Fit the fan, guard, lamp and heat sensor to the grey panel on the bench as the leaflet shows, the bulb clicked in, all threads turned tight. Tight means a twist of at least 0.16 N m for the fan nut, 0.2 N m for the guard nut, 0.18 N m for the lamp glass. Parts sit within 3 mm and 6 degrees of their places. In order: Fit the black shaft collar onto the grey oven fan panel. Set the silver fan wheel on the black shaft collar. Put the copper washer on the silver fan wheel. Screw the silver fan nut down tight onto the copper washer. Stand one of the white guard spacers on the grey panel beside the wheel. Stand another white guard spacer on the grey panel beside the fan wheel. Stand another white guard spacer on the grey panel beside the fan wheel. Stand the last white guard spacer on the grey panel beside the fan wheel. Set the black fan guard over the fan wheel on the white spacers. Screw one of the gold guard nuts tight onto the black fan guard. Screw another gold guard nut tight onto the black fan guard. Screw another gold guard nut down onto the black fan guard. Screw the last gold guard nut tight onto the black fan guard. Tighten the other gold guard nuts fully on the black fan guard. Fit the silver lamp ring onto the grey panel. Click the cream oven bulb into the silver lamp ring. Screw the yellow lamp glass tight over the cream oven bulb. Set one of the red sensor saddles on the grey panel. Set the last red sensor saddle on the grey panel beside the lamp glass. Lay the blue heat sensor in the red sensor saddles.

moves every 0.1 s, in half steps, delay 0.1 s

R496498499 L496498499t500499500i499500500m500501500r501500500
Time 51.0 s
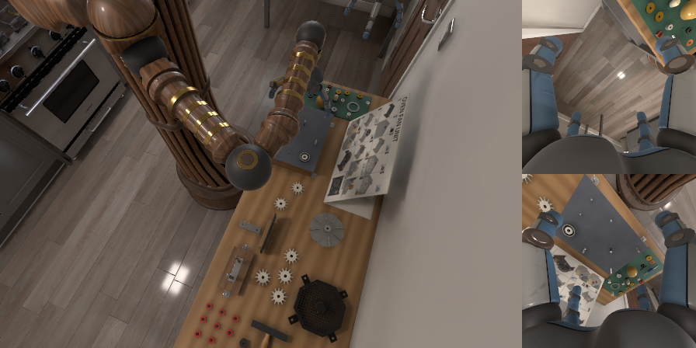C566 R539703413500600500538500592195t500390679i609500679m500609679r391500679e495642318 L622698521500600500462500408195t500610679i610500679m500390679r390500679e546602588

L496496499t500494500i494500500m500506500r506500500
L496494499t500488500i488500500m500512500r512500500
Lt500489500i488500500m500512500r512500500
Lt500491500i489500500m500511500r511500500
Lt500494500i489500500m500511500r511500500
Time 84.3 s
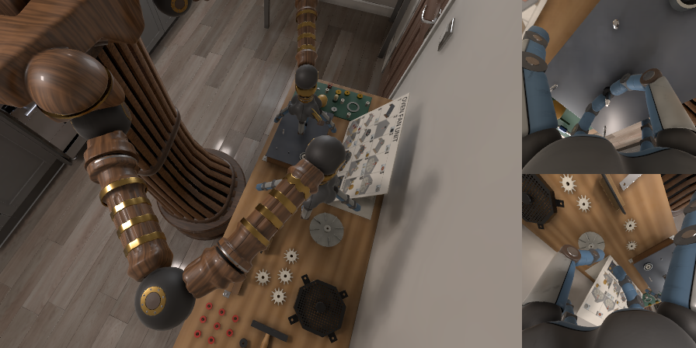C566 R542694315500600501523499597031t500475679i645500659m500525679r355500659e461639251 L550749419510599497471500404016t500517662i626500672m500482662r373500671e533640518

R600512467498506499500e558494534 Lt500503500m500497500
R595536469499506497500e555512535 Lt500503500m500497500
R573568476499506497500e544534531
R549592482499506497500e528546523 Lt500503500i502500499r498500499
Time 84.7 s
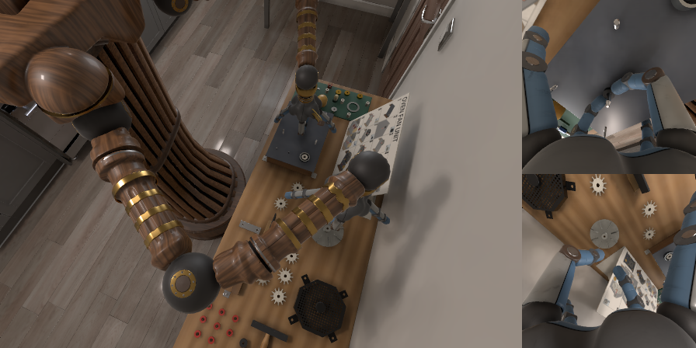C566 R563702308499600501528500596031t500475679i645500659m500525679r355500659e471640258 L550749419510599497471500404022t500520661i626500672m500479661r373500671e533640517

R522610491499506497500e513558516 Lt500503501i511500493m500498501r490500493
R505614498497506497500e502566511 Li513500491r486500490
R497610501e498562510 Li514500490r486500490
R495602502499504497500e498556510 L498496499i510500492r490500493
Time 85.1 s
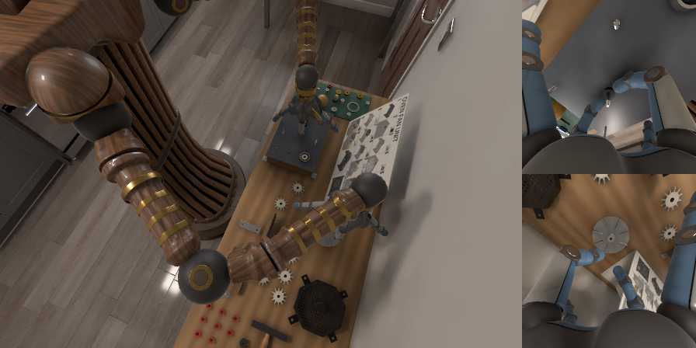C566 R566726307499600500531500595031t500475679i645500659m500525679r355500659e473653260 L550749419510599497471500404026t500523662i638500664m500477662r361500663e533640518

R495586502501506498500e500546511 L500476500i507500495r494500495
R497566501 L499450504t500502501i504500496m500498501r497500497
R497546501 L498424516499500502500
R497528503 L501408530501500503500
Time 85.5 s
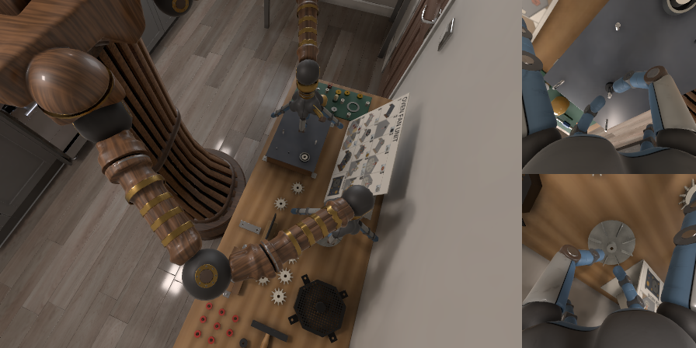C566 R566742307499600500534500594031t500475679i645500659m500525679r355500659e472661262 L550739420510599497471500404029t500524663i643500660m500476663r359500662e532633520

R497512503 L509420563501500503500r497500497
R497504501 L514446593500500504500i503500497r497500497
L518474611500500504500i503500498r497500497
L519490616500500504500r497500497
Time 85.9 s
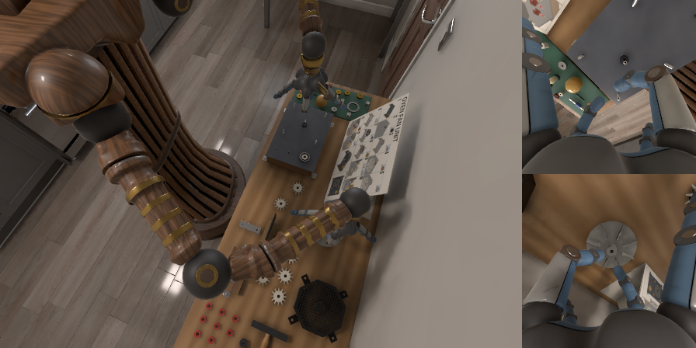C566 R566744307500600500534500594031t500475679i645500659m500525679r355500659e472662262 L553727438508600498471500404030t500525663i640500663m500475663r361500664e521622535

L519498616500500504500i505500496r497500497
L521500617503500503500i504500496
L519500616503500503500i503500497e440500557
L518498613i503500498
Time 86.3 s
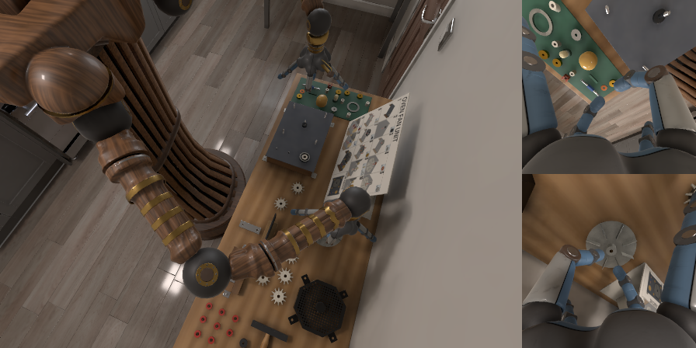C566 R566744307500600500534500594031t500475679i645500659m500525679r355500659e472662262 L558727464505600498470500405030t500525663i643500661m500475663r363500665e506620551

L517498615501498503500i505500496r494500495
L519498616503498503500i503500497
L518500613502500505500
L518500613r495500496
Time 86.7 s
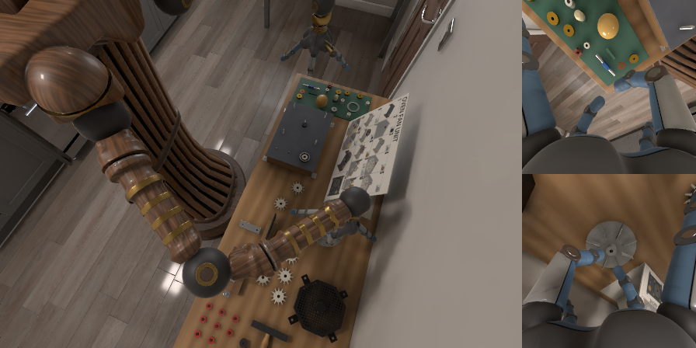C566 R566744307500600500534500594031t500475679i645500659m500525679r355500659e472662262 L561726486503600499471500404030t500525663i646500657m500475663r361500664e495619559

L517498609501500503500r495500496
L514498599r495500496
L512500581504500501500r495500496
L509502563
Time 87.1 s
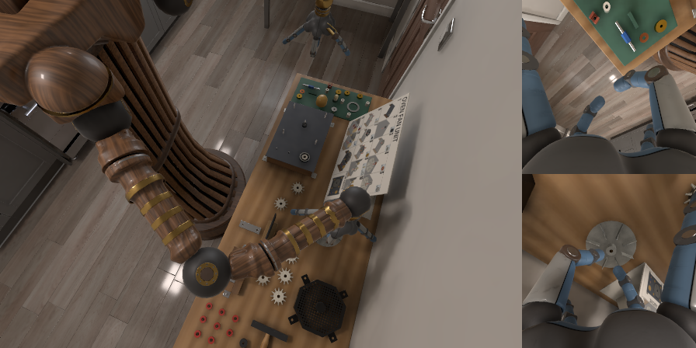C566 R566744307500600500534500594031t500475679i645500659m500525679r355500659e472662262 L565727509500600499471499404030t500525663i646500658m500475663r357500660e484619565

L506508536
L503514516502498501500
L499512504r498500498
hold
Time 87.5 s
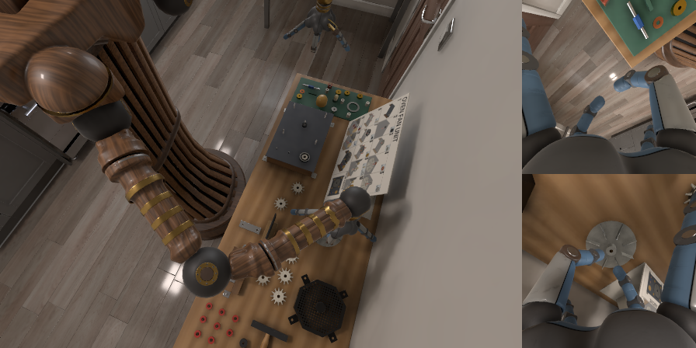C566 R566744307500600500534500594031t500475679i645500659m500525679r355500659e472662262 L566730517499600500471499404030t500525663i646500658m500475663r356500659e483621567

R496498499
Lr497500497
hold
hold
R496520505
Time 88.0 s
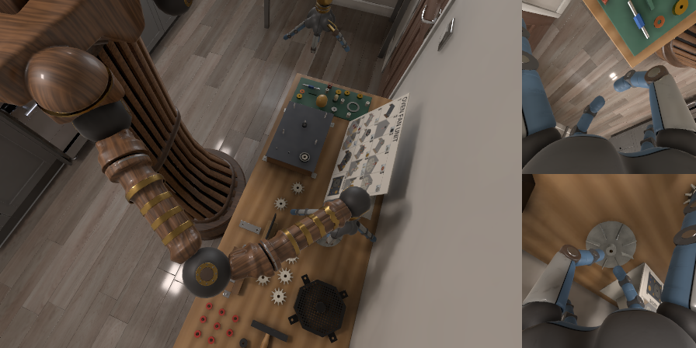C566 R566744307500600500534500594031t500475679i645500659m500525679r355500659e472662262 L566730517499600500471500404030t500525663i646500658m500475663r356500660e483621567

R497540509
R497554507
R499554502
R496546499e507520511
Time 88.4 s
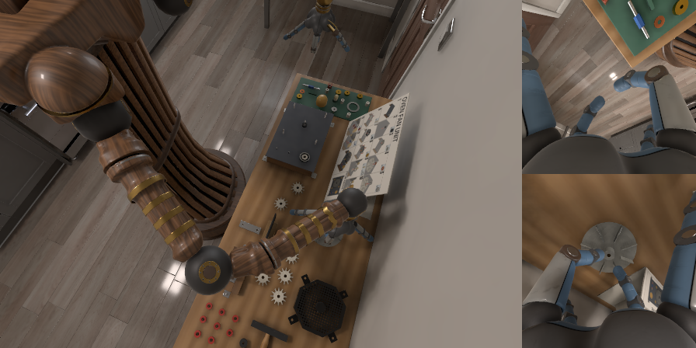C566 R566753309500600500534500594031t500475679i645500659m500525679r355500659e472668265 L566730517499600500471500404030t500525663i646500658m500475663r356500660e483621567

R496530499
R496512499
R496502499
hold
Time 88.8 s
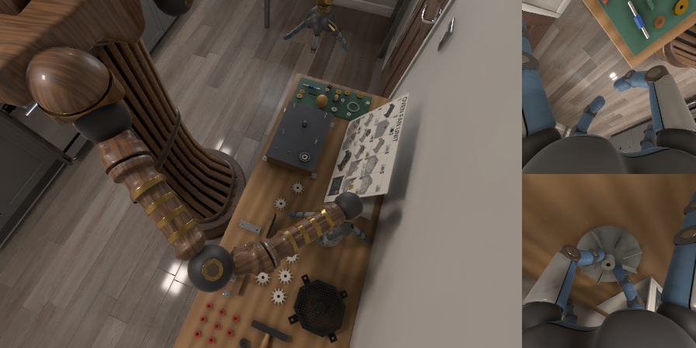C566 R566759309500600500534500594031t500475679i645500659m500525679r355500659e472670265 L566730517499600500471500404030t500525663i646500658m500475663r356500660e482621567

Rt500503500m500497500
Rt500505500m500495500
Rt500505500m500494500
Rt500505500m500494500
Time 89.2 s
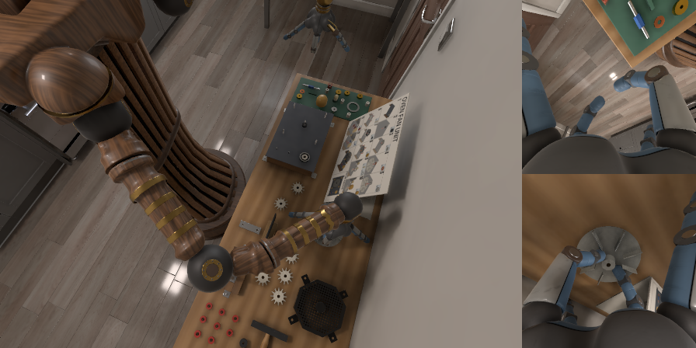C566 R566759309500600500534500594025t500478679i645500659m500522679r355500659e472670265 L566730517499600500471500404030t500525663i646500658m500475663r356500660e482621567

Rt500501500m500494500
Rt500504498m500494497
R498500499t500511493i498500502m500483489r502500502
Rt500519488i494500505m500474482r506500505
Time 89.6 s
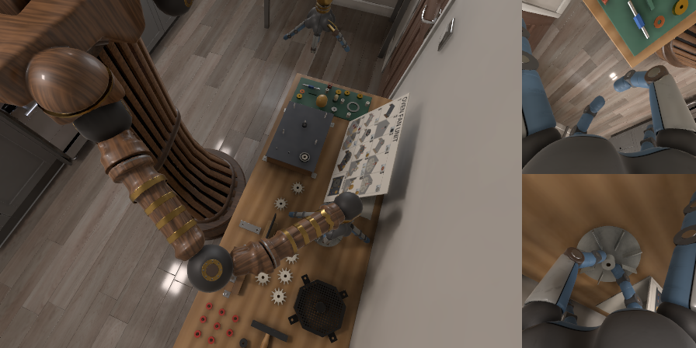C566 R566759309500600500534500594019t500480679i645500659m500519679r355500659e472670265 L566730517499600500471500404030t500525663i646500658m500475663r356500660e482621567

Rt500520488i490500508m500472481r510500508
Ri491500507r509500507
Ri492500506r508500506
Ri492500506r508500506
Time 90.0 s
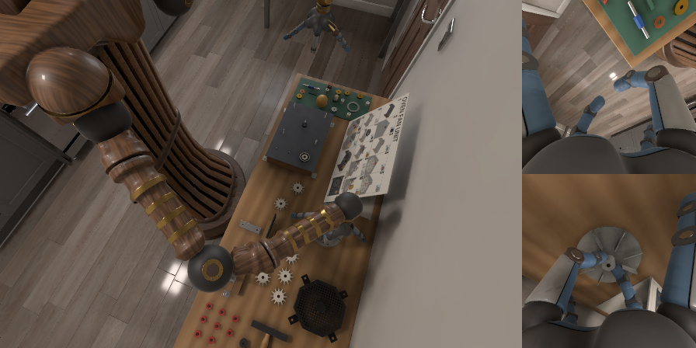C566 R566759309500600500534500594018t500481678i635500667m500518678r365500667e472670265 L566730517499600500471500404030t500525663i646500658m500475663r356500660e482621567

Ri492500505r508500505
R498494499
R496472499i498500501r502500501
R493444502i496500502r504500502
